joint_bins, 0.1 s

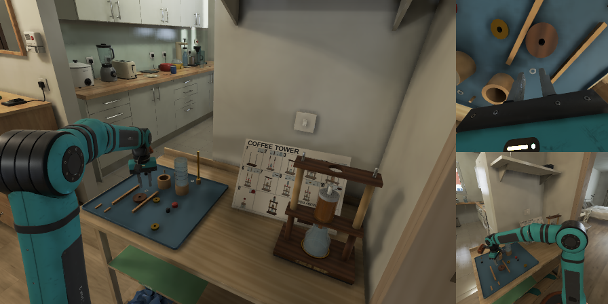R joints -2 6 107 0 67 -19, 697 19 48, 0 -1 -100, -36 93 -1, 29. Base. Camera -217 -338 676, 90 -1 -44, 1 -100 4

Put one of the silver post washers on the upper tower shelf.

128 128 128 128 128 128 67 128 128 128
